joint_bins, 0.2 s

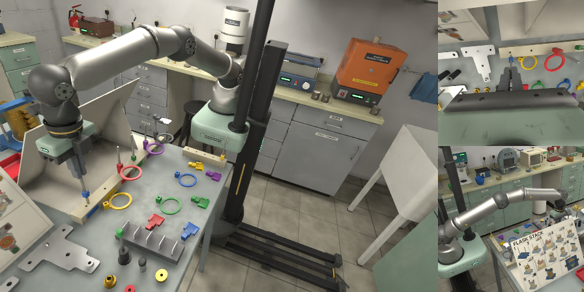R joints -73 59 5 43 -4 78 77, 218 682 162, 0 0 -100, 0 -100 0, 4. Torso joints 568. Base. Camera -189 986 591, 18 -79 -58, -94 -32 14

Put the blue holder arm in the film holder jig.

129 132 128 122 128 130 126 0 128 128 128 128
